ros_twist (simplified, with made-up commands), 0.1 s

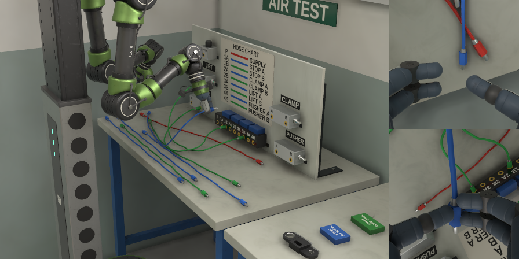R 384 -178 1055, 42 18 -89, 35 87 34, 3, tips 0 -9 127, 12 11 131, -12 12 132. L 394 427 952, 17 -3 -99, -80 58 -15, 24, tips 0 21 130, 12 -20 131, -12 -20 131. Base. Camera -659 -2025 1776, 44 83 -35, 88 -47 -1

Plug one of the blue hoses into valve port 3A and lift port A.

right_twist: {linear: {x: 0.000, y: 0.000, z: 0.000}, angular: {x: 0.00, y: 0.00, z: 0.00}}
right_gripper: {position: 0.000}
right_thumb: {thumb_x: 0.000, thumb_y: 0.000, thumb_z: 0.000}
right_index: {index_x: 0.000, index_y: 0.000, index_z: 0.000}
right_middle: {middle_x: 0.000, middle_y: 0.000, middle_z: 0.000}
left_twist: {linear: {x: 0.004, y: 0.027, z: -0.053}, angular: {x: 0.03, y: 0.02, z: 0.15}}
left_gripper: {position: 0.025}
left_thumb: {thumb_x: 0.000, thumb_y: 0.000, thumb_z: 0.000}
left_index: {index_x: 0.000, index_y: 0.000, index_z: 0.000}
left_middle: {middle_x: 0.000, middle_y: 0.000, middle_z: 0.000}
cmd_vel: {linear: {x: 0.000, y: 0.000}, angular: {z: 0.00}}
